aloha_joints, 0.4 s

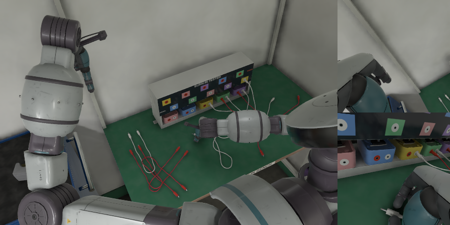R joints 54 29 -72 96 12 -85 117, 696 -57 3, 18 23 -96, 69 -73 -4, 7, tips 24 39 133, 26 78 135, 9 55 93. L joints 86 54 -35 101 64 -104 30, 688 377 605, 0 0 -100, -100 0 0, 84, tips 22 14 152, 22 -126 154, 8 -55 93. Torso joints 554. Base. Camera -124 405 1190, 64 -25 -73, -43 -90 -8
[1.498, 0.939, -0.608, 1.761, 1.123, -1.812, 0.521, 0.70, 0.022, 0.014, 0.152, 0.022, -0.126, 0.154, 0.008, -0.055, 0.093, 0.943, 0.502, -1.255, 1.672, 0.211, -1.485, 2.040, 0.06, 0.024, 0.039, 0.133, 0.026, 0.078, 0.135, 0.009, 0.055, 0.093, 0.554, 0.000, 0.000, 0.000]

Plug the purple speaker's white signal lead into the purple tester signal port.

[1.498, 0.939, -0.608, 1.760, 1.123, -1.811, 0.520, 0.70, 0.022, 0.014, 0.152, 0.022, -0.130, 0.153, 0.008, -0.054, 0.093, 0.948, 0.500, -1.271, 1.661, 0.210, -1.473, 2.053, 0.06, 0.024, 0.038, 0.133, 0.026, 0.078, 0.135, 0.009, 0.055, 0.093, 0.554, 0.000, 0.000, 0.000]
